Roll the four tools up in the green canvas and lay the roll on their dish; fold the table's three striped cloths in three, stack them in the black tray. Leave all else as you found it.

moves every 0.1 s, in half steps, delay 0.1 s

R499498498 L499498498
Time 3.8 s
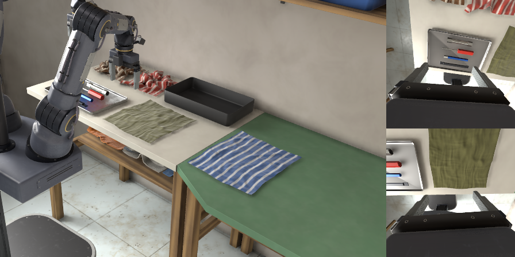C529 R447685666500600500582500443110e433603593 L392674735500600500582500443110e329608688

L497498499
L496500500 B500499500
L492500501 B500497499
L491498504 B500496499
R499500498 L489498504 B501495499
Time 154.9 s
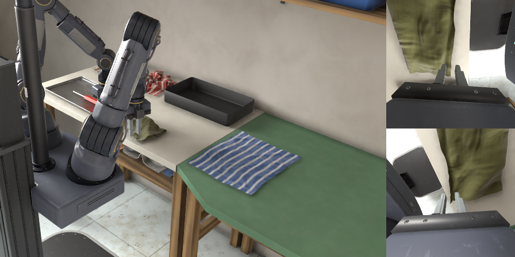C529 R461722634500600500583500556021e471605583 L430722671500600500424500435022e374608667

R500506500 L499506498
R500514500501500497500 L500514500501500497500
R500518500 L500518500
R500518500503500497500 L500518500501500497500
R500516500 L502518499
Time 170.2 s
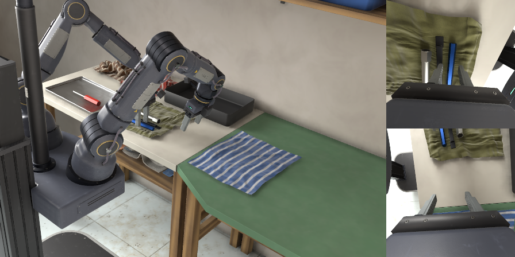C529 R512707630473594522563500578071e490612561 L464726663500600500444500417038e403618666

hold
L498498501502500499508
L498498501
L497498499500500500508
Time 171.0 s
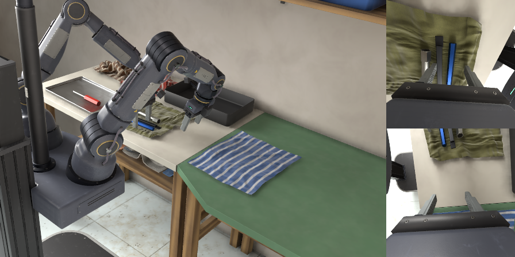C529 R512707630473594522563500578071e490612561 L464726663500600500444500417069e403618665

hold
hold
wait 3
L496496500499500498476
L494496500499500498460
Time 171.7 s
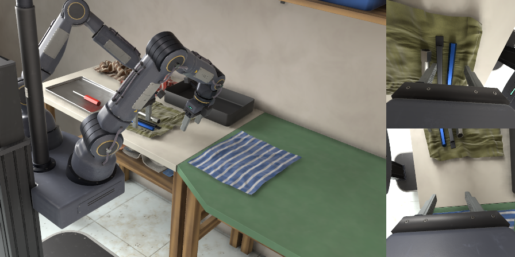C529 R512707630473594522563500578071e490612561 L464726663500600500444500417069e404618666

L493496503500500500460
L493498503500500500460
L493498503500500500460
L493500503500500500472
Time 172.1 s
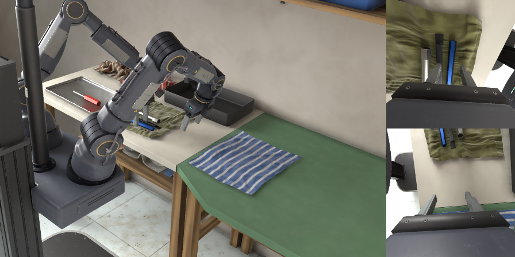C529 R512707630473594522563500578071e490612561 L463726664500600500444500417041e402617666

hold
L496500501
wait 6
L498502501
L498506501
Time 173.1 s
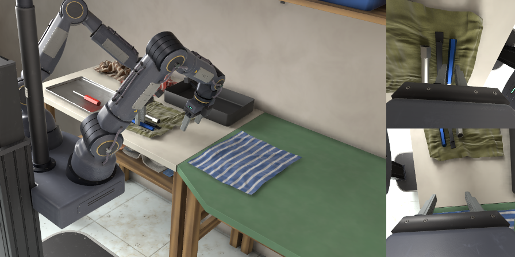C529 R512707630473594522563500578071e490612561 L463726664500600500444500417020e402617666

L498508501
L497508499
hold
L497502499
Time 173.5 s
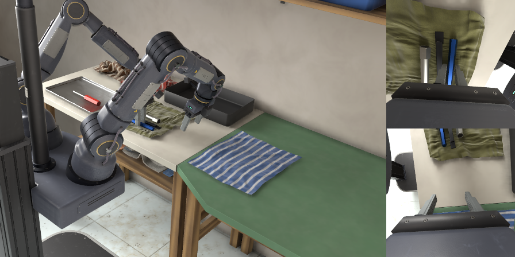C529 R512707630473594522563500578071e490612561 L463728664500600500444500417020e403618666

hold
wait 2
L497500499500502500480
hold
hold
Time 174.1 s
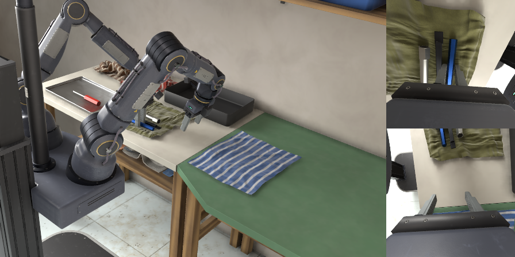C529 R512707630473594522563500578071e490612561 L463728664500600500443500418020e403618666

hold
hold
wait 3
L498494501
L498488501
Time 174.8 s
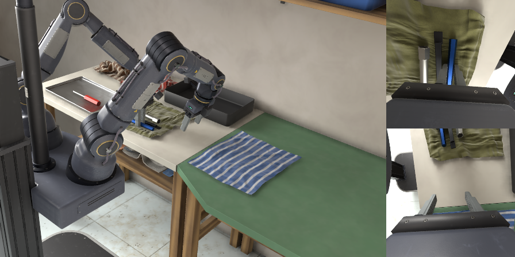C529 R512707630473594522563500578071e490612561 L463728664500600500443500418016e403618666

L500484500499498498500
L501482504
L506484510500498500500
L510488515500498500500
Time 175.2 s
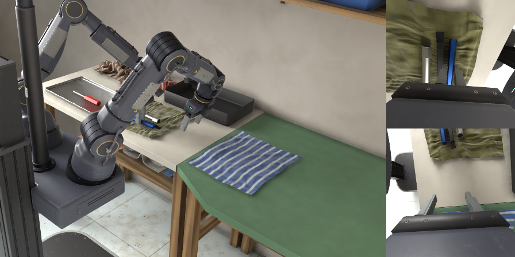C529 R512707630473594522563500578071e490612561 L463725665500600500444500417016e401617666

L511494517502496499500
L510498515
L509502512500498500500
L506504509
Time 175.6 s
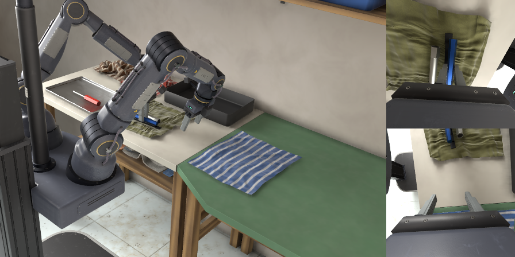C529 R512707630473594522563500578071e490612561 L466724668500600500446500416016e402618667

L503502507
L501500504
L501500502
hold
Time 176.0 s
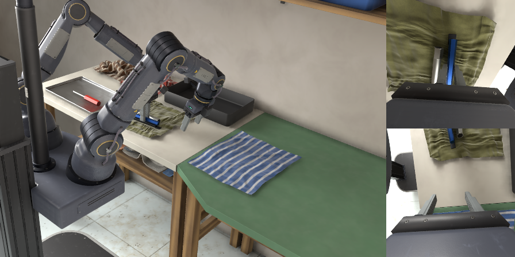C529 R512707630473594522563500578071e490612561 L467725670500600500446500416016e403619668

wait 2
L497500499
L497502499
L497504499
L498504501500498500500
L498504501
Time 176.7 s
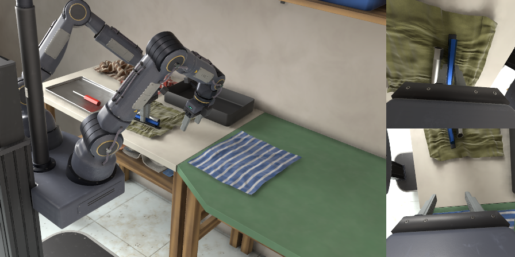C529 R512707630473594522563500578071e490612561 L467726670500600500446500416016e404620668

hold
L497504499
L497498499
hold
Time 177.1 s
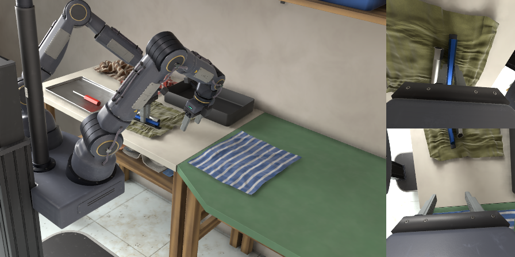C529 R512707630473594522563500578071e490612561 L467726670500600500447500415016e404620668

hold
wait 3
L498500501500500500510
L497500499500500500505
L497498499
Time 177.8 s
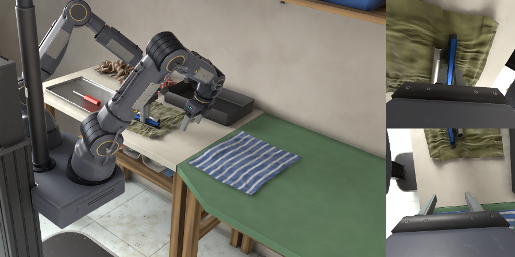C529 R512707630473594522563500578071e490612561 L467726670500600500447500415016e404620668

hold
hold
hold
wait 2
L498484501
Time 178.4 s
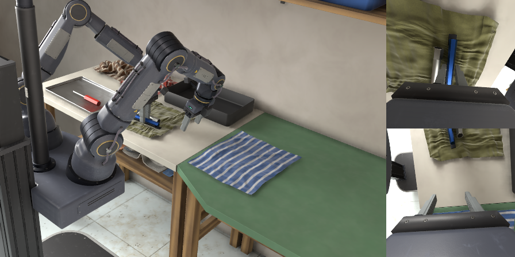C529 R512707630473594522563500578071e490612561 L467726670500600500447500415021e404620668

L496468501502502499504
L487456505502504499500
L475452512500506500509
L457458526
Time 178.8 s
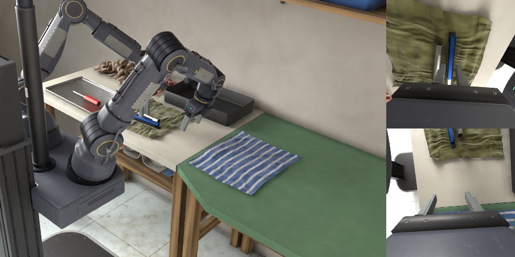C529 R512707630473594522563500578071e490612561 L465719670500600501445501416030e401617667

L441470536500504500500
L432484540500504500500
L430494541500506500503
L430500541
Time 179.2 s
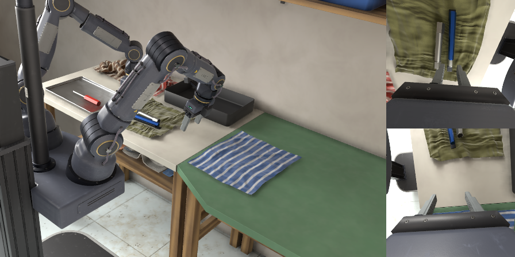C529 R512707630473594522563500578071e490612561 L454714678501600500442500418033e389613668

L428500542500504500500
L429498539
L430498541500504500500
L430498541
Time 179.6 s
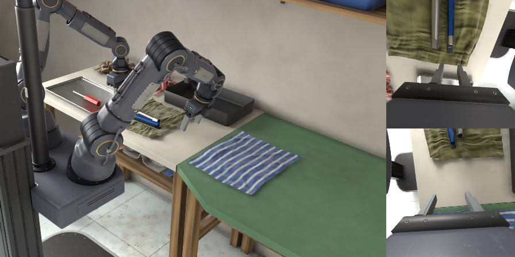C529 R512707630473594522563500578071e490612561 L439714687501600500440500420033e378611670

L428500542500502500504
L429500539501502502500
L428500542501504502505
L431498543500504500500
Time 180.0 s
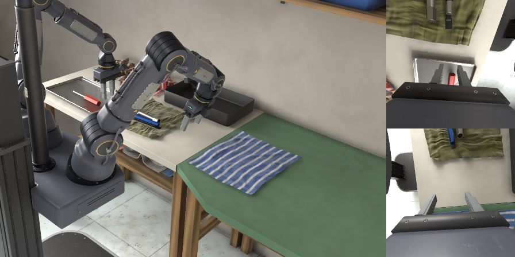C529 R512707630473594522563500578071e490612561 L424714696500600500438500421033e368609669

L433502542500504500500
L439512537
L449520533
L463526526
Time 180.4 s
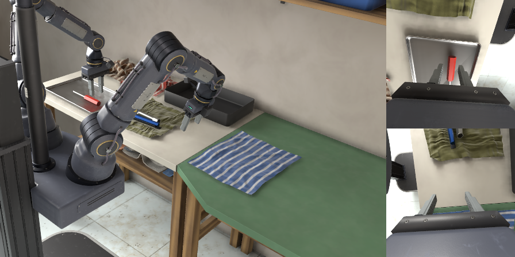C529 R512707630473594522563500578071e490612561 L411716704501600500437500423038e360609668

L473528517
L480524510
L488516507
L494510502
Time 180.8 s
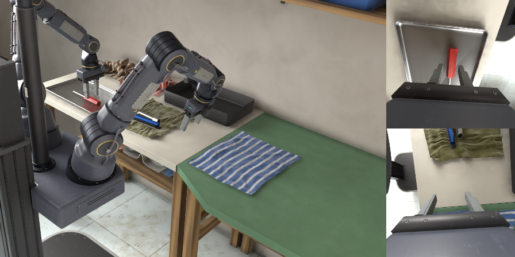C529 R512707630473594522563500578071e490612561 L406721708500600500437500423038e360610671

hold
hold
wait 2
L499506498
L497516497
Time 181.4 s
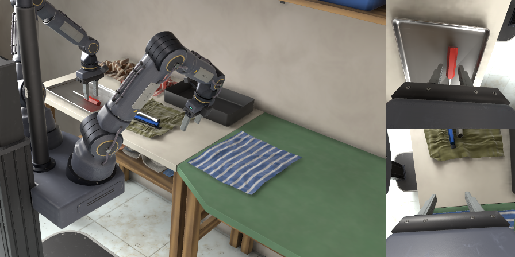C529 R512707630473594522563500578071e490612561 L406722708500600500437500423038e360611672

L497520497
L497518499
L500512500
L499510498
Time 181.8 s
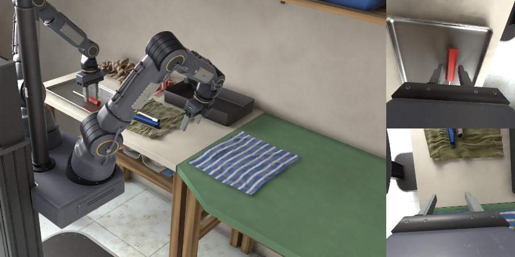C529 R512707630473594522563500578071e490612561 L405726708500600500437500423038e361612674

hold
hold
hold
L500498500500500500462
hold
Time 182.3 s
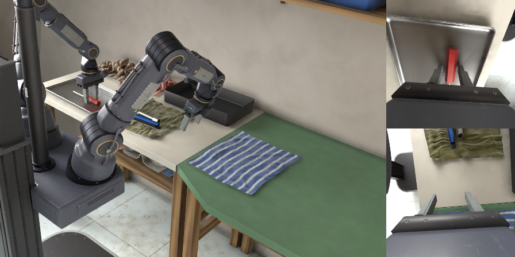C529 R512707630473594522563500578071e490612561 L405727708500600500437500423038e362613674

hold
hold
hold
hold
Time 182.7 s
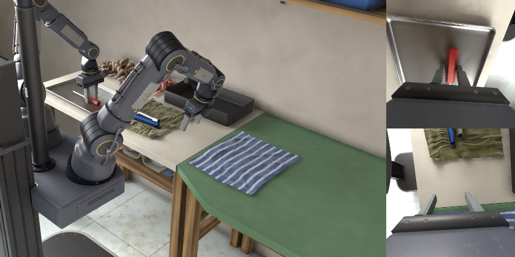C529 R512707630473594522563500578071e490612561 L406727708500600500437500423025e362613674

hold
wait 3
L497484499
L499466498
L509450490502498499500
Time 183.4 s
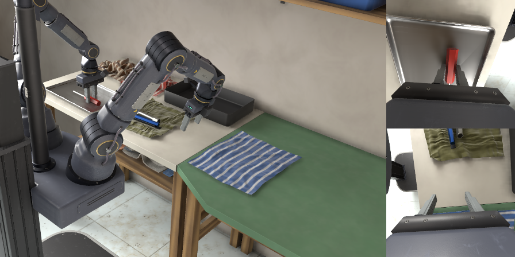C529 R512707630473594522563500578071e490612561 L405726708500600500437500423024e361612674

L522444480
L540450465
L555464454
L564480444
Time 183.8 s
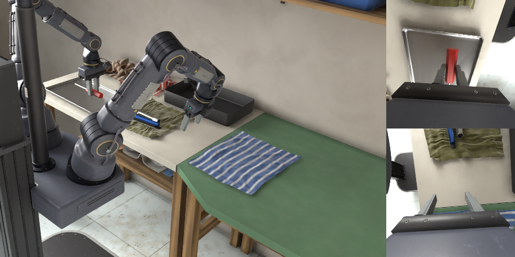C529 R512707630473594522563500578071e490612561 L410716705500600501437501422024e360609668

L568492443
L568498443
L568498443
L566500444
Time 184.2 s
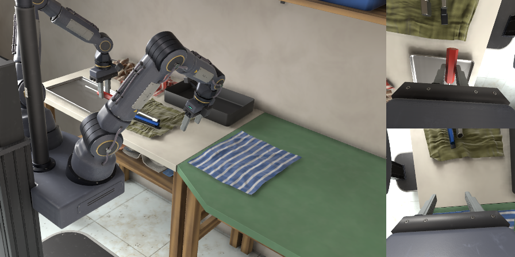C529 R512707630473594522563500578071e490612561 L424713693500600501437501422024e366608667

L568500443
L566500444
L568498443
L568498443
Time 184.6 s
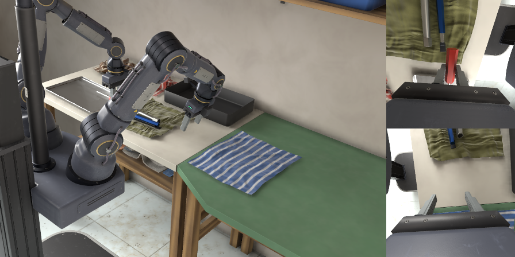C529 R512707630473594522563500578071e490612561 L439714681500600501437501422024e376609668

L568500445
L569500446
L567502447
L561514454
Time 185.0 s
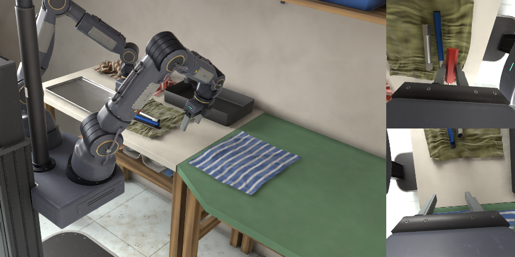C529 R512707630473594522563500578071e490612561 L454714669500600501437501422024e388611666

L553526461
L539530474
L527528481
L516524487
